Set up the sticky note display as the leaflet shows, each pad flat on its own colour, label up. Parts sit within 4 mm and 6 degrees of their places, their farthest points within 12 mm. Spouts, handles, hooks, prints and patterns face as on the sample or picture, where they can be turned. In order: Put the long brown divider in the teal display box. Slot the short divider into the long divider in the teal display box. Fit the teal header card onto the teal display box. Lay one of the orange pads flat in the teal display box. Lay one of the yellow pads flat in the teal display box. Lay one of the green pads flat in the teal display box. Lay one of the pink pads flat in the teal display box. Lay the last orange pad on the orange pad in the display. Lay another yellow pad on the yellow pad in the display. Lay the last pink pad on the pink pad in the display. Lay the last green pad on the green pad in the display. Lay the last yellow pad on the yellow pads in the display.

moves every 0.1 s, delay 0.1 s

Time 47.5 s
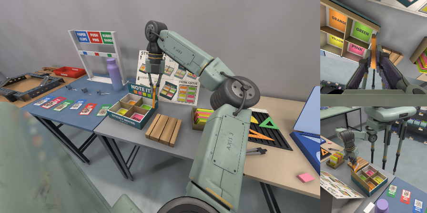C540 R491572368493599486599508507010e554545313

R443496521500452509500e439498521
R444495521501453510500e436497516
R446497520501454511500e432494510
R457504517502464509500e446498505
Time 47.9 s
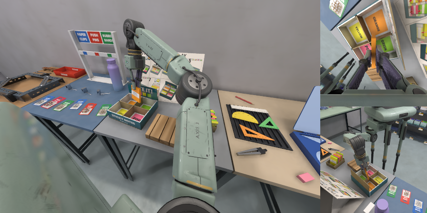C540 R466570377491597479567521571010e527546324

R472510512502477507500e467505503
R487508507501488504500
R497503503
hold
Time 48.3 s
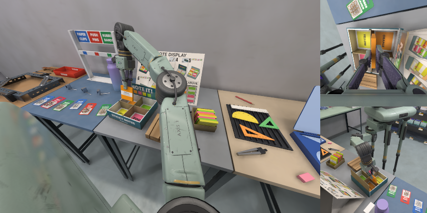C540 R455573381490597477541525588010e509546325

R501500500501500500500
hold
hold
R500506499
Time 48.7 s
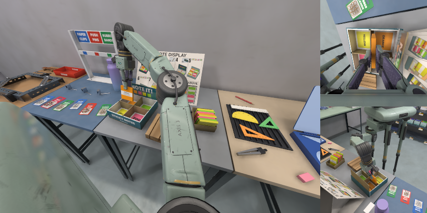C540 R455573381490597478541524588010e510546325

R499515498
R499526498
R499533497
R499529497
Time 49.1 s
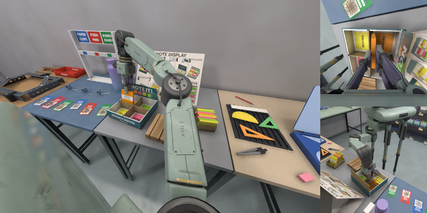C540 R455581380490597478541524588010e514549327

R499520497500500501505
R500510498
hold
hold
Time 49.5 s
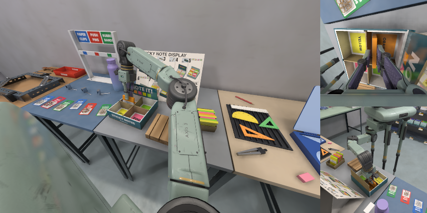C540 R454589379490597478541524588015e519553328

R500500501501500499507
R501502502505500497500
R501503504510500495516
R502505505512500495500
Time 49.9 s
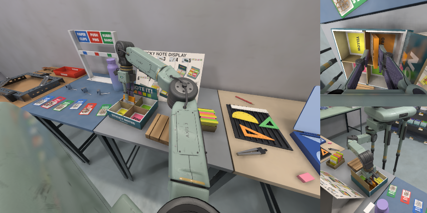C540 R455589379492598481541521589022e520553327

R503507506512500495519
R503508505511500495500
R502509505509500496512
R502510504505500498500
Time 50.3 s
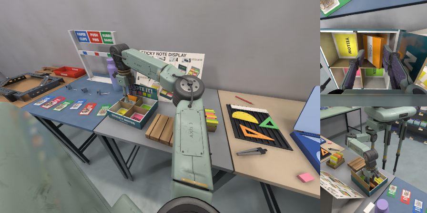C540 R456592382500600499542501591044e524550326

R502510504503500499500
R501507502
hold
R500500500
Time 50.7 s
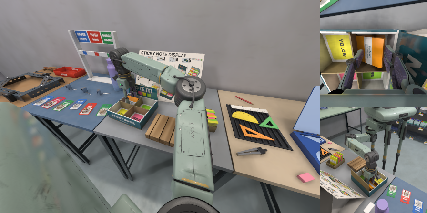C540 R456596383502600505542495591052e525551326

hold
R500498500
R500492500
R500483500500500500472
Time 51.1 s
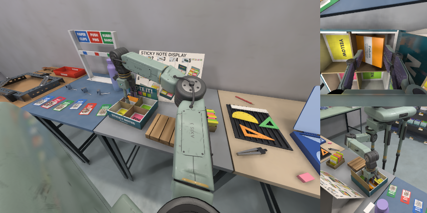C540 R456595383502600505542495591052e525550326

R500470500
R501458500
R503455499500503500500
R508458497500507500500
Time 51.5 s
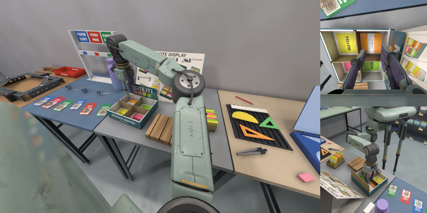C540 R457581383502600505543495590034e522545324

R519469495499515500500
R530480493498524501500
R542490490498534501500
R551498487497541501500
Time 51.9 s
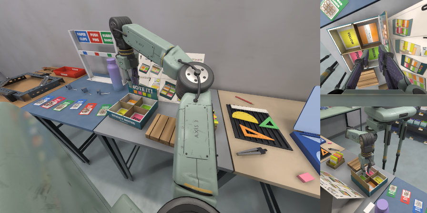C540 R464569381502600503562497579024e525538320

R556502486497545501500
R557504486497547501500
R556505485496546500500e542498478
R557505485496546499500e540503479
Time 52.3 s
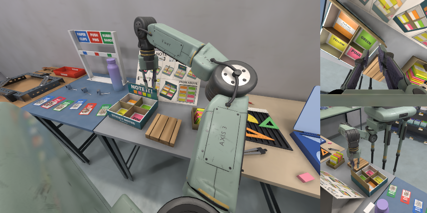C540 R491569374500600498599500515024e545535312

R556505486496546498500e536500477
R556504486496546498500e531495473
R558504485495547497500e531502475
R557504485495546496500e528505477
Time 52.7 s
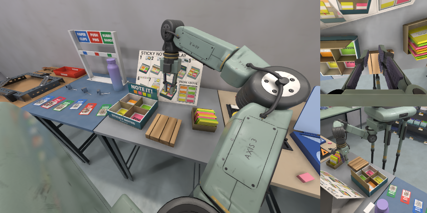C540 R516571368499600492585497448024e562534301

R557504486495546495500
R557504485495546495500
R555503485496545495500e519501476
R554504486496544494500e518505480
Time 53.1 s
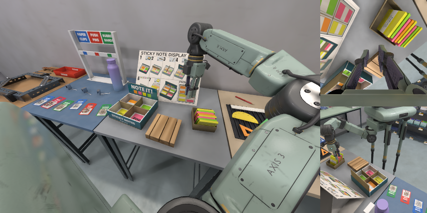C540 R541573361498599486531488406024e573534289

R542504490496534495500e511502486
R527502493497522496500
R513501496499511497500
R504500499
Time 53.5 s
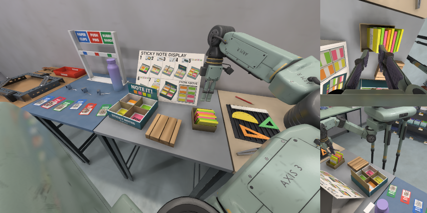C540 R557574357497598483486483403024e578535282

hold
hold
R500505500497500500500
R502512498495501501500
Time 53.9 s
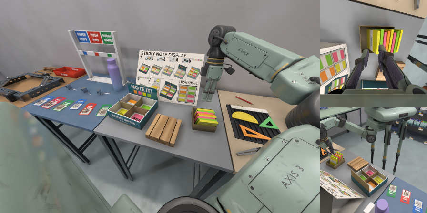C540 R557574357497599483485483403024e578535282

R504521497492501502500
R505526496489501502500
R504523496490501501500
R502516497494501501500
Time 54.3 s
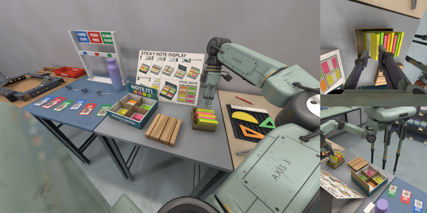C540 R559584355495595470484469406024e579539286

R501510498
R501506501
R502502507
R503500514
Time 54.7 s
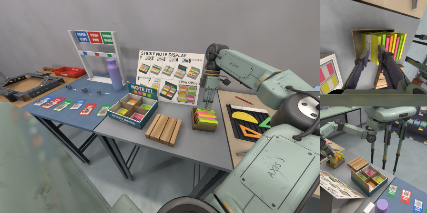C540 R559587356494594466484466407025e579542288

R503500517
R503501517501500499500
R502497511508500498500
R501492503515500497500
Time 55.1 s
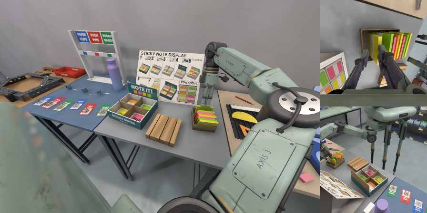C540 R561587362494594467484467407024e575543294

R500492495517500497500
R498495491515500498500
R498498489514500498500e518499466
R498498489513500498500e519508471
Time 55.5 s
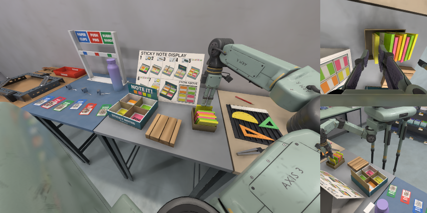C540 R560584360499600490483490402024e581538281

R499498493508500499500e512508483
hold
hold
hold
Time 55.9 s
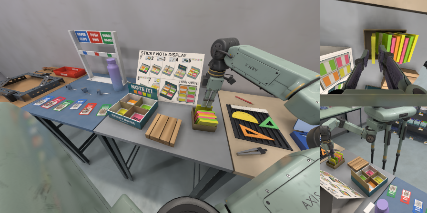C540 R560583357501600500483500402024e586540272

hold
hold
R500510500
R500519499500500501483
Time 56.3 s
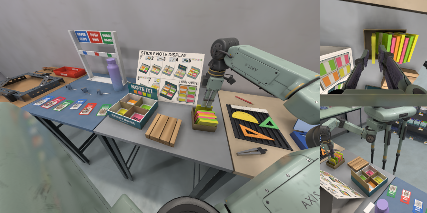C540 R560584357500600500483500402024e586540273

R500515499
R500504500500500500500
hold
hold
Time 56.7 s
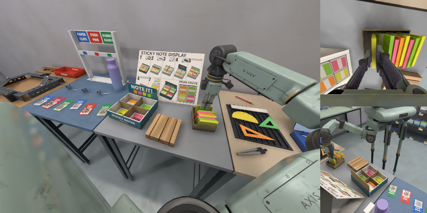C540 R560589357500600500483500402010e587543272

hold
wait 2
R500491500
R500481500
R500468500
